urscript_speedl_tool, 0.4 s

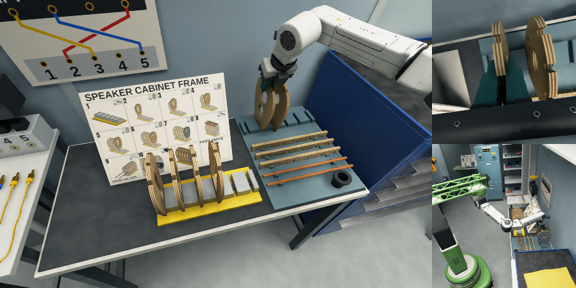R 171 422 607, -10 92 39, 97 1 23, 13. Base. Head -44 50. Camera 626, 0 77 64, 100 0 0

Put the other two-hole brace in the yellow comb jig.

speedl(in_tool([-0.120, 0.001, -0.127, 0.00, 0.00, 0.00]), a=5)
rq_move(255)
set_base([0.000, 0.000, 0.000])
set_head([0.00, 0.00])
